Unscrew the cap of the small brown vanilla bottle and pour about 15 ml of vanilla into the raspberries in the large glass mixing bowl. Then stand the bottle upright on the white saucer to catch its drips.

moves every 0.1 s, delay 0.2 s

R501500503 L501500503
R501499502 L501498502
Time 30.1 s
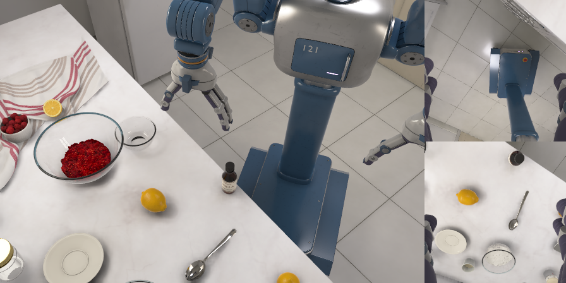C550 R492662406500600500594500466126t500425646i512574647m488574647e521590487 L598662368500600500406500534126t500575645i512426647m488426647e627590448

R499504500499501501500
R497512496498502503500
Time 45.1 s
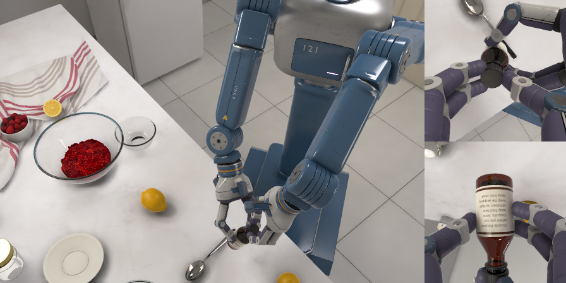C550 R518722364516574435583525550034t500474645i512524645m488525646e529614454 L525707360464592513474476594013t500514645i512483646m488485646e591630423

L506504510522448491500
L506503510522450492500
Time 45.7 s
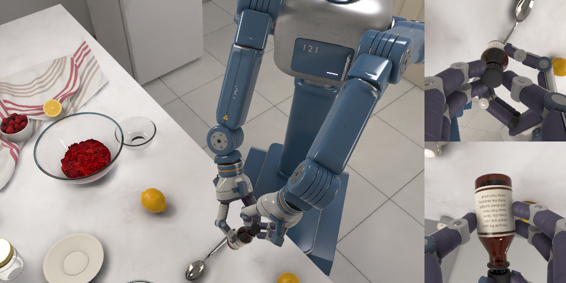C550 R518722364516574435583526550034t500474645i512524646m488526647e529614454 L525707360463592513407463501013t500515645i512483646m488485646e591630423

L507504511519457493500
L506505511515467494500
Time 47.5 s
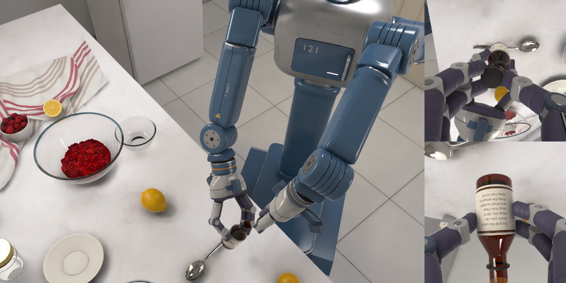C550 R511720366517573434580529552034t500475645i512524646m488526646e519612457 L529698359463592513434483427013t500514645i512483646m488485646e594625424

R450489515495494505500
R451489516494494506500
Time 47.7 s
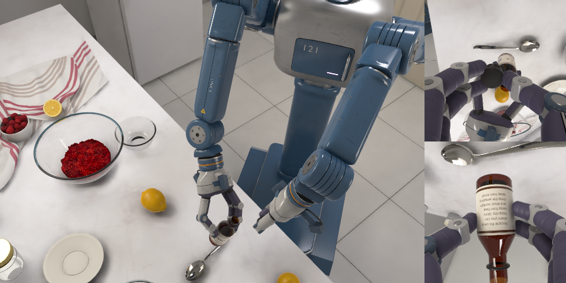C550 R502718367518572433577532555034t500475645i512524646m488526646e507612461 L529698359463592513434484427013t500514645i512483646m488485646e594625424

R450488517494495506500
R451489518493496506500 L506505509
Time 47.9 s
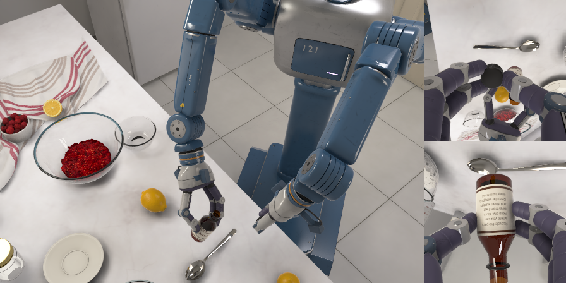C550 R490715370519570431573537558034t500475645i512524646m488526646e496612467 L529698359463592513434484427013t500514645i512483646m488485646e594625424

R451490518493495507500 L506508509501501498500
R450490519493495507500 L507513509501503497500
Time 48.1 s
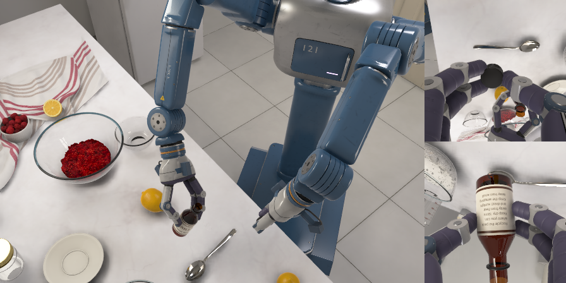C550 R480713373519568429569543559034t500475645i512524646m488526646e486614474 L529698359463592513434484427013t500514645i512483646m488485646e594625424

R451491521493496507500 L508520510500507495500
R450491522492496508500 L511528511499509493500i500522490
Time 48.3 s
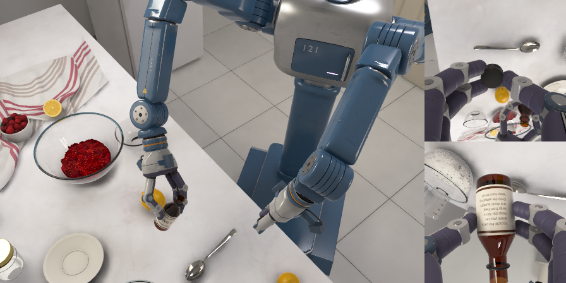C550 R469711376518564426564550559034t500475645i512524646m488526646e478617481 L529699359464593513433484427013t500514645i512483646m488485646e593626424

R451491523492496508500 L512533512498511492500
R452490526493496507500 L513537512497512491500
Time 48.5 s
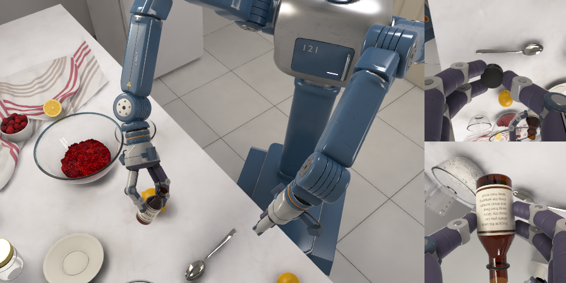C550 R458709380518561423559556558034t500475645i512524646m488526646e470621489 L530703359468594513428485432013t500514645i512483646m488485646e592629423

R451490529493496507500 L513538512497512490500
R453491530494496508500 L512536512498512491500
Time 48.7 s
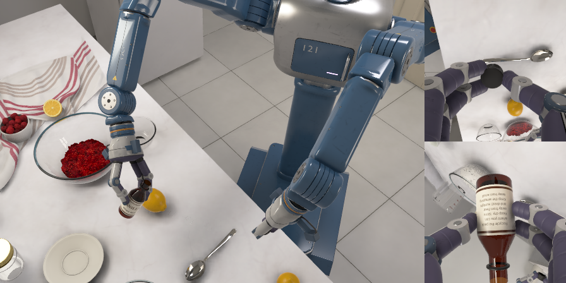C550 R448708384518557420554563556034t500475645i512524646m488526646e465625496 L532710359475596513422488439013t500514645i512483646m488485646e591632422

R453491532494496508500 L513536512498511491500
R455491533494497508500 L513535512498510492500
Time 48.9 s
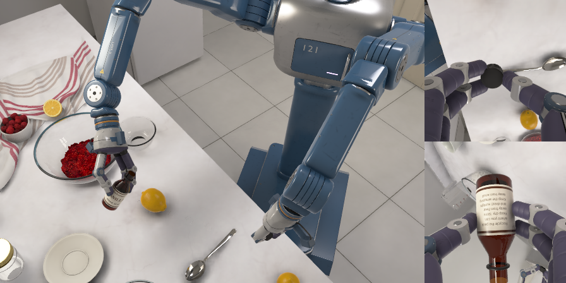C550 R437706389518553417549568554034t500475645i512524646m488526646e461630503 L533717360482598511416491446013t500514645i512483646m488485646e589637422

R456492535494497508500 L513535513499509493500
R458493537495497508500 L513533514499508494500
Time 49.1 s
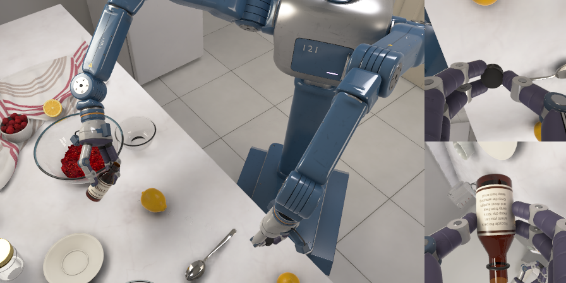C550 R427705395518550415543573552034t500475645i512524646m488526646e458634508 L534723359488599510412494453013t500514645i512483646m488485646e588640421

R461496539495497508500 L513531514499507494500
R463499540495498508500 L512528513500505495500
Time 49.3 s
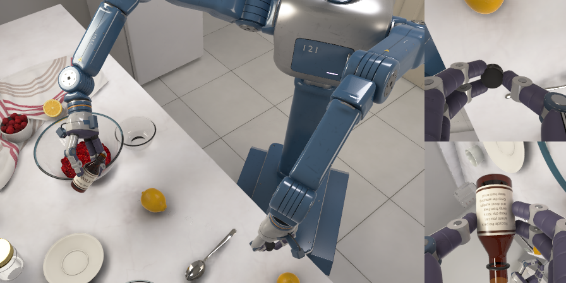C550 R418704401517547413537578550034t500475645i512524646m488526646e456638511 L535729359493599508409497459013t500514645i512483646m488485646e587644421

R467503539496499507500 L511524513501504496500
R471506538497499507500 L511521514501503497500
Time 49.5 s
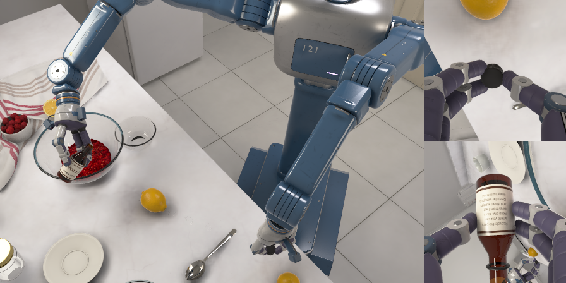C550 R409704408517545412531582548034t500475645i512524646m488526646e455642514 L536735360497600507407499463013t500514645i512483646m488485646e586647420

R479506533498499506500 L510518514
R485504528498500505500 L510516515501501498500
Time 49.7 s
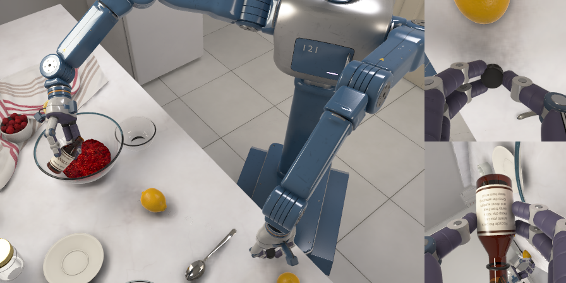C550 R401705416515543411526585545034t500475645i512524646m488526646e454646515 L536739359499600506406501466013t500514645i512483646m488485646e585650420

R491502521499501504500 L511512514
R496500516 L510509514
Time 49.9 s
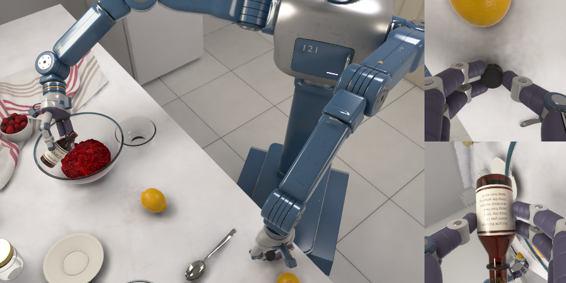C550 R396707421515542410522587544034t500475645i512524646m488526646e453649515 L536742359499600505406501466013t500514645i512483646m488485646e585651420

R500497511500500501500
hold
